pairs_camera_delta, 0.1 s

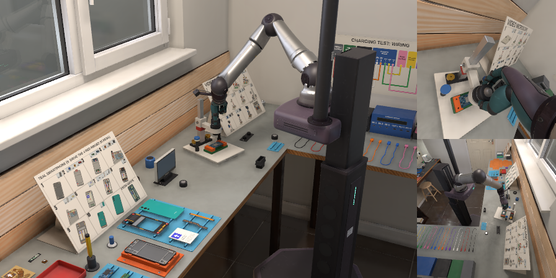R 32 -86 2324, -1 91 42, 0 -42 91, 37, tips 14 19 124, 24 70 125, 5 71 125, -10 43 56, -22 42 51. Base. Camera 1053, -1 -91 -42

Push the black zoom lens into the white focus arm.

position x=+0 y=+1 z=+0 rotation rx=+0.1 ry=+0.0 rz=-0.1 grip=+6 thumb thumb_x=+0 thumb_y=-3 thumb_z=+0 index index_x=+0 index_y=+4 index_z=+0 middle middle_x=+0 middle_y=+4 middle_z=+0 ring ring_x=+0 ring_y=+0 ring_z=+0 little little_x=+0 little_y=+0 little_z=+0
